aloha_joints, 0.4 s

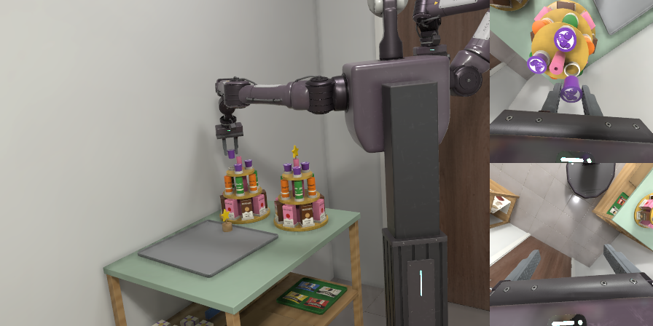R joints -5 144 37 117 -78 58 144, 375 -237 522, 0 0 -100, 0 100 0, 110. L joints 98 64 -99 60 -78 3 93, 561 546 281, 20 3 -98, -13 99 0, 34. Torso joints 838. Base. Camera -1534 467 730, 97 1 -23, -1 -99 -10
[1.714, 1.124, -1.726, 1.039, -1.369, 0.052, 1.626, 0.31, -0.083, 2.510, 0.638, 2.036, -1.366, 1.007, 2.519, 1.00, 0.838, 0.000, 0.000, 0.000]

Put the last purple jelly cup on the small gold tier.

[1.688, 1.125, -1.806, 1.059, -1.266, 0.087, 1.658, 0.28, -0.080, 2.514, 0.635, 2.030, -1.371, 1.012, 2.510, 1.00, 0.835, 0.000, 0.000, 0.000]
